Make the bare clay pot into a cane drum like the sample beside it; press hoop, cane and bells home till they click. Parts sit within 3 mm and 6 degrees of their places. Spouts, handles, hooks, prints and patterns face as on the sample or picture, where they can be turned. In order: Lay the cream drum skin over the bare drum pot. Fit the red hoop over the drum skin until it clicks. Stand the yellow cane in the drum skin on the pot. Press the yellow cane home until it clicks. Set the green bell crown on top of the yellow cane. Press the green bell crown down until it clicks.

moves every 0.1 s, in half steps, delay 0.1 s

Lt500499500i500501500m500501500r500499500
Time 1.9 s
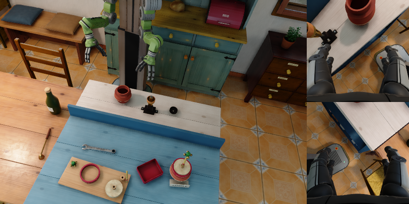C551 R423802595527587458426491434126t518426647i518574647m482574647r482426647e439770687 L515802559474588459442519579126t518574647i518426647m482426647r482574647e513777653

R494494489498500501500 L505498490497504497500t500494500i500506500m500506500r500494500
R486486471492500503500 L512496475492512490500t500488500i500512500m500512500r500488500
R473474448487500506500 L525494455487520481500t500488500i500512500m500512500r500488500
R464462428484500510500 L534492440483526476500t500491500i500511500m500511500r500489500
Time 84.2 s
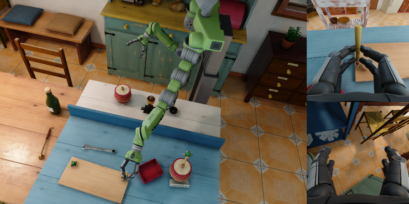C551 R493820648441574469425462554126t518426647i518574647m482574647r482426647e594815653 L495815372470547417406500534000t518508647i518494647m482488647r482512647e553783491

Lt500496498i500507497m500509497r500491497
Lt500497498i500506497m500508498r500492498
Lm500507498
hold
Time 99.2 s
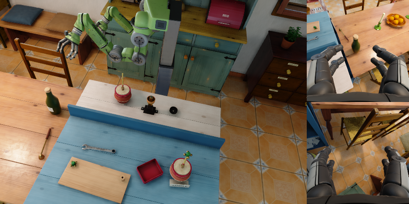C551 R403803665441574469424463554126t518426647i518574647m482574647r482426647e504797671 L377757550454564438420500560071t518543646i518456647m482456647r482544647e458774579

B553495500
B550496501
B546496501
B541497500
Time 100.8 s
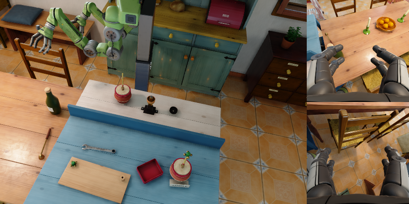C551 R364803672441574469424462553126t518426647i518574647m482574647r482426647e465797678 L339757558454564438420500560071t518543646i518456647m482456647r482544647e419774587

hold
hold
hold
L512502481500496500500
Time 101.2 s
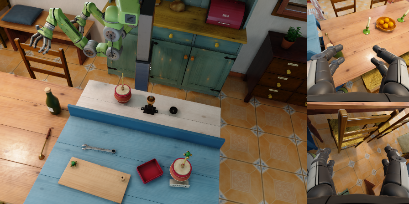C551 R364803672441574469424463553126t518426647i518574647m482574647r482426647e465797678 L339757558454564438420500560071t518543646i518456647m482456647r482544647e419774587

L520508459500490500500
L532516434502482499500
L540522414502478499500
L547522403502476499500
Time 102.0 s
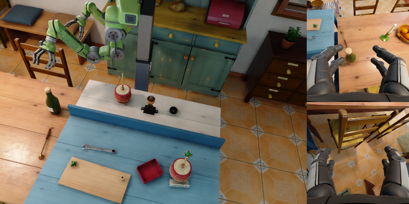C551 R364803672441574469424463553126t518426647i518574647m482574647r482426647e465797678 L355766523474565429406499534071t518543646i518456647m482456647r482544647e425780575

L548522401501474497500
L546522401502474499500
L544524402500472500500
L542526407500474500500
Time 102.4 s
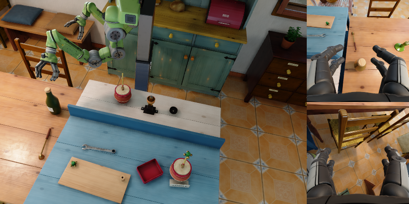C551 R364803672441574469424463553126t518426647i518574647m482574647r482426647e465797678 L364770505487567427402499517071t518543646i518456647m482456647r482544647e426781569

L538528415500476500500
L540532414500484500500
L544536408
L548536407
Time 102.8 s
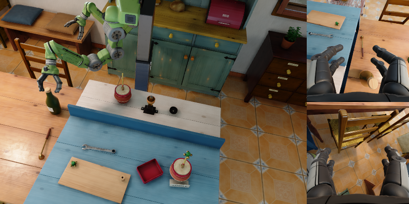C551 R364803672441574469424463553126t518426647i518574647m482574647r482426647e465797678 L372777485498567426400500503071t518543646i518456647m482456647r482544647e426783561

L550536406
L550536406
L550538406
L548536407
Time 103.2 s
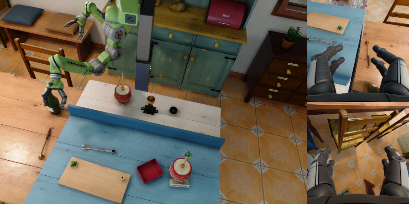C551 R364803672441574469424462553126t518426647i518574647m482574647r482426647e465797678 L383786465498567426400500503071t518543646i518456647m482456647r482544647e431787554

L548536407
L548536407
L550536406
L550536406
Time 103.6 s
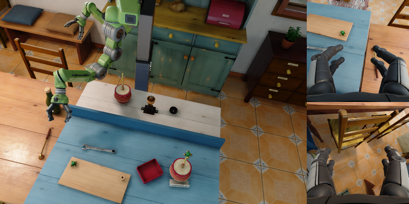C551 R364803672441574469424462553126t518426647i518574647m482574647r482426647e465797678 L394795442498567426400500503071t518543646i518456647m482456647r482544647e436788544

L548536407
L548536407498500501500
L548536407
L548536407
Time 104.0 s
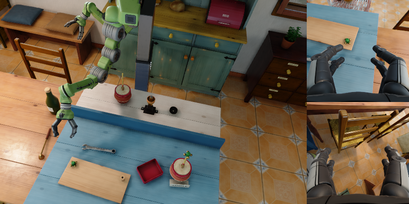C551 R364803672441574469424462553126t518426647i518574647m482574647r482426647e465797678 L403802424498567426400500502071t518543646i518456647m482456647r482544647e438786536

L548536407
L544538413
L539538423
L527538444
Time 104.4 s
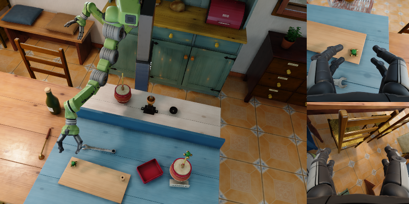C551 R364803672441574469424462553126t518426647i518574647m482574647r482426647e465797678 L413811404498567426400500502071t518543646i518456647m482456647r482544647e440781524

L515534465
L506520485
hold
hold
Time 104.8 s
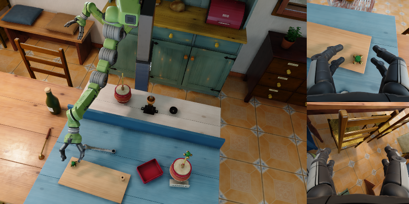C551 R364803672441574469424462553126t518426647i518574647m482574647r482426647e465797678 L416817397498567426400500503071t518543646i518456647m482456647r482544647e441777518

hold
hold
hold
L501498502
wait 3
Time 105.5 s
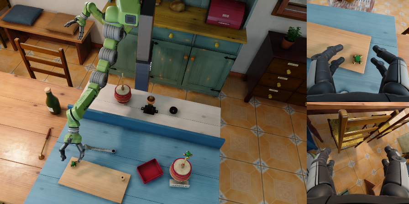C551 R364803672441574469424462553126t518426647i518574647m482574647r482426647e465797678 L416817397498567426400500503071t518543646i518456647m482456647r482544647e441777518

L501514496t500494500i500505500m500506500r500494500
L500532487t500489500i500511500m500511500r500489500
L502540487t500488500i500512500m500512500r500488500
L503534490t500497500i500505500m500505500r500495500
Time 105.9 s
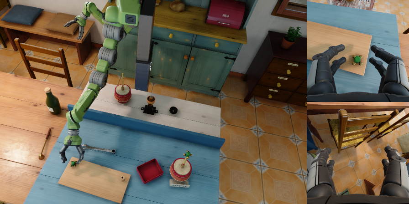C551 R364803672441574469424462553126t518426647i518574647m482574647r482426647e465797678 L416822396498567426400500503058t518536646i518462647m482463647r482537647e441776516

L501520497t500485497i500522495m500522495r500478495
Lt500497500i500504500m500503500r500497500
Lt500487498i500518496m500517496r500483496
Lt500505502i500493502m500493502r500507502
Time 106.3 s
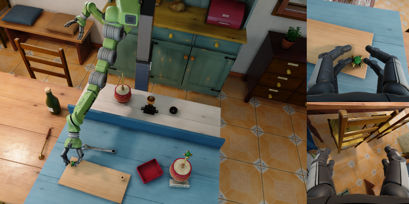C551 R364803672441574469424462553126t518426647i518574647m482574647r482426647e465797678 L416826395498567426400500503033t518526646i518476645m482476645r482524645e440775515

Lt500504501
hold
hold
Lt500495500i500505500m500504500r500495500
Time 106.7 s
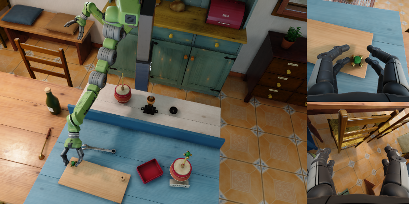C551 R364803672441574469424462553126t518426647i518574647m482574647r482426647e465797678 L415826395498567426400500503043t518529646i518471647m482471646r482529647e440775515

Lt500495500i500505500r500495500
Lt500495500i500505500r500495500
Lt500495500i500505500m500505500r500495500
Lt500495500i500505500m500504500r500495500
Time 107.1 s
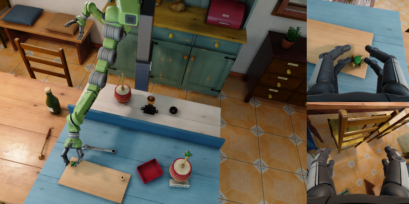C551 R364803672441574469424462553126t518426647i518574647m482574647r482426647e465797678 L416826395498567426400500503031t518523646i518476647m482476646r482524647e440775515

L503498501t500495500i500505500m500504500r500495500
Lt500495500i500505500m500504500r500495500
Lt500495500i500505500m500504500r500495500
Lt500495500i500505500m500504500r500495500
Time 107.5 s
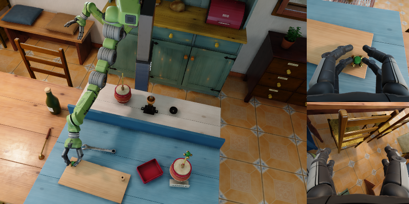C551 R364803672441574469424462553126t518426647i518574647m482574647r482426647e465797678 L416826395498567426400500503021t518518646i518481647m482480646r482519647e440775514

Lt500495500i500505500m500504500r500495500
Lt500495500i500505500m500504500r500495500
Lt500495500i500505500m500499500r500500499
Lt500495500i500506500m500499500r500500499
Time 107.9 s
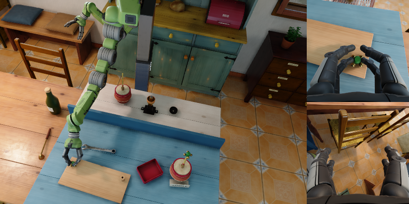C551 R364803672441574469424462553126t518426647i518574647m482574647r482426647e465797678 L416826395498567426400500503009t518512646i518487647m482482647r482515647e440775514

Lt500495500i500506499
Lt500495500i500506500
Lt500499500i500501500m500502500
Lt500498498i500505497m500507497r500494498
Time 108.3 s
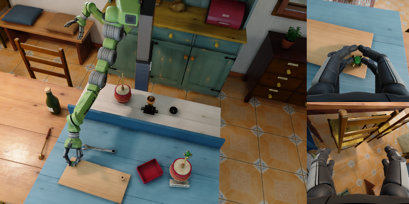C551 R364803672441574469424462553126t518426647i518574647m482574647r482426647e465797678 L416826395498567426400500503000t518506647i518492647m482481647r482516646e440775514

Lt500495497i500510495m500512496r500489497
Lt500492496i500512494m500514495r500487495
Lt500499499i500503499m500504499r500496499
Li500502499
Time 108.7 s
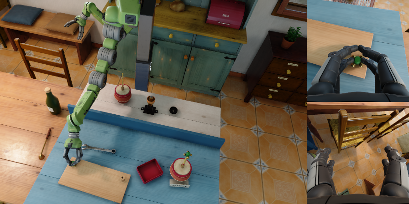C551 R364803672441574469424462553126t518426647i518574647m482574647r482426647e465797678 L416826395498567426400500503000t518506646i518494646m482483646r482515646e440775514

hold
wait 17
R503494501 L503492501
R503482501e500482500 L503478501e499482498
R501464502e498466501 L503462503e499466498
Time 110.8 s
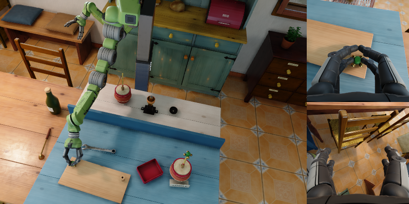C551 R364802672441575469424462553126t518426647i518574647m482574647r482426647e464797678 L416825394498567426400500503000t518507646i518494646m482483646r482515646e440775514

R501454504e498456501 L503450503e499456498
R503454503e498456501 L503454503e499456498
R503462501e502460499 L503458501e499456496
R503476501e504472499 L501474502e499466496
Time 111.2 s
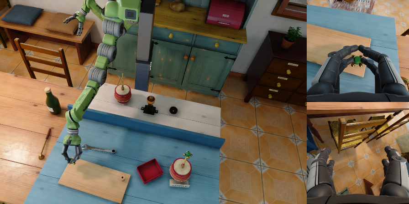C551 R364792672441574469424462553126t518426647i518574647m482574647r482426647e464787679 L416815395498567426400500503000t518507646i518494646m482483646r482515646e440765515

hold
hold
hold
hold
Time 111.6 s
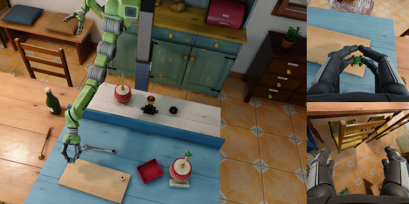C551 R364791672441575469424462553126t518426647i518574647m482574647r482426647e465785678 L415814395498567426400500503000t518507646i518494646m482483646r482515646e440763514

hold
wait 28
L496482518
L486466539500502500500
L474458566500504500500
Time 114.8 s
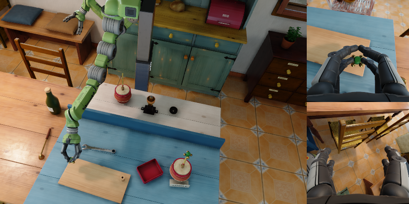C551 R364791672441575469424462553126t518426647i518574647m482574647r482426647e464785678 L415813396498567426400500503000t518507646i518494646m482483646r482515646e440764516

L466456586500504500500
L461458596500504500500
L458458599500504500500
L458458599500504500500
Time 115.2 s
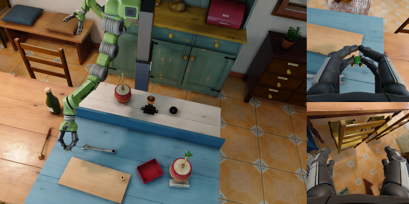C551 R364791672441575469424462553126t518426647i518574647m482574647r482426647e464785678 L408804412495567426400500506000t518507646i518494646m482483646r482515646e440774529

L458458599500506500500
L458458599
L458458599502504499500
L456458600502506499500
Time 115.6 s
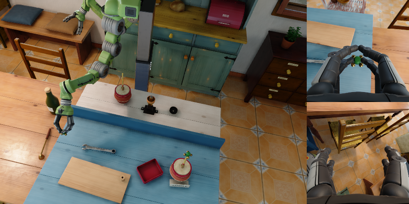C551 R364791672441575469424462553126t518426647i518574647m482574647r482426647e464785678 L399796433493567426400499509000t518507646i518494646m482483646r482515646e440779543

L456458600
L458458599500504500500
L458458599500506500500
L458460599
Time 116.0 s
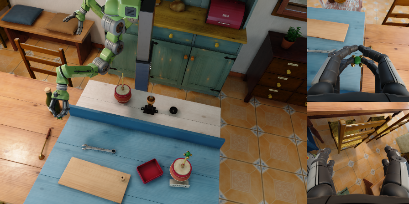C551 R364791672441575469424462553126t518426647i518574647m482574647r482426647e464785678 L388786456490567426401500513000t518507646i518494646m482483646r482515646e439781555

L458458599502504499500e488498532
L458458599502506499500e485496531
L456458598502506499500e485492529
L456458598500506500500
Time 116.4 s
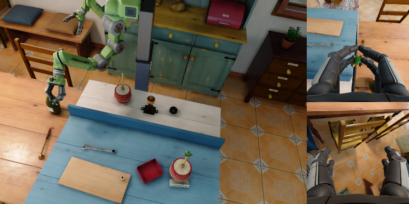C551 R364791672441575469424462553126t518426647i518574647m482574647r482426647e464786678 L380779474487567427401500517000t518507646i518494646m482483646r482515646e437780560

L456458598500506500500
L454460599502508499500
L451458597502510499500
L456462600500512500500
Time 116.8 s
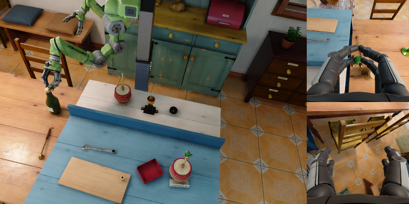C551 R364791672441575469424462553126t518426647i518574647m482574647r482426647e465785678 L370770495484567427402500522000t518507646i518494646m482483646r482515646e434777566

L461464602500516500500
L471468605500522500500
L480470606502526499500
L487472608502526499500
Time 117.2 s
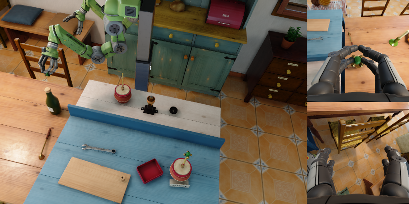C551 R364791672441575469424463553126t518426647i518574647m482574647r482426647e465785678 L361763516475567430406500533000t518507646i518494646m482483646r482515646e432774573

L489472610500526500500
L492474611500528500500
L494476610500528500500
L492478606502526499500
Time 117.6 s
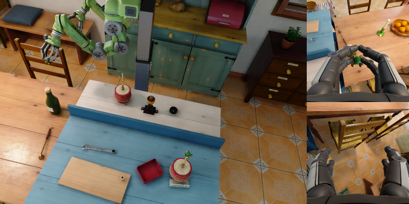C551 R364791672441574469424462553126t518426647i518574647m482574647r482426647e465785678 L358757540462567436414500551000t518507646i518494646m482483646r482515646e435771579

L494482597502524499500
L496490575500518500500
L498498549500512500500
L500500523
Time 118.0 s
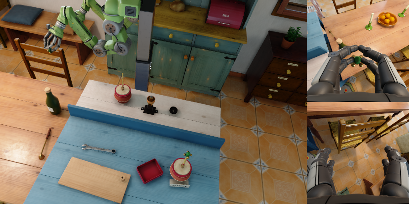C551 R364791673441574469424463553126t518426647i518574647m482574647r482426647e465785678 L356754560452567443423500564000t518507646i518494646m482483646r482515646e437769584

L500500506502504499500
hold
L504498499500500500500
L504498499
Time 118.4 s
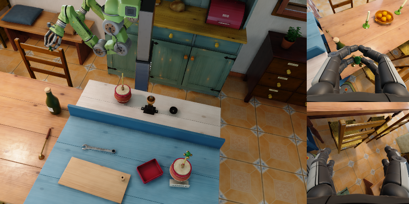C551 R364791672441574469424463553126t518426647i518574647m482574647r482426647e465785678 L356754563451567445425500567000t518507646i518494646m482483646r482515646e437769585

hold
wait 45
B498500500
B493501500
L504498499 B484502500
